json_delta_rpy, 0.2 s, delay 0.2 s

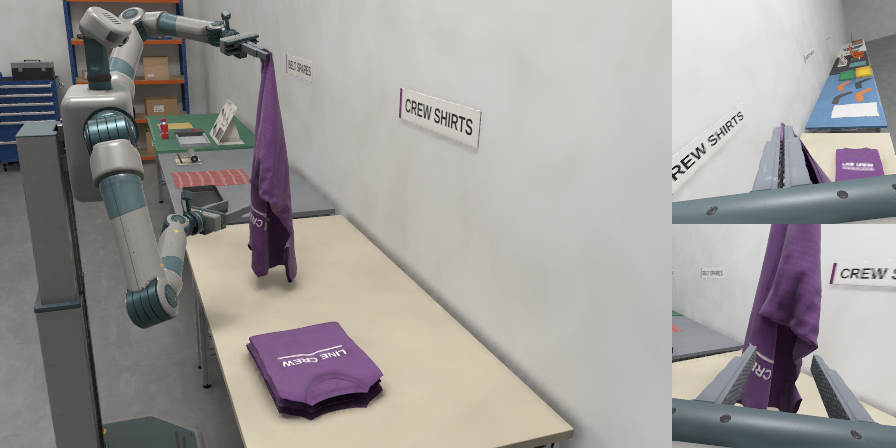R 414 -10 1149, 77 64 0, 64 -77 0, 78. L 558 141 1596, 46 -86 -22, -89 -43 -17, 3. Base. Camera 111 -1885 1750, 30 89 -33, 95 -32 1

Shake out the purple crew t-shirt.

{"left": {"position": {"x": 16.0, "y": -1.8, "z": 13.7}, "rotation": {"roll": -2.1, "pitch": 0.3, "yaw": 3.3}, "grip": 0.04}}
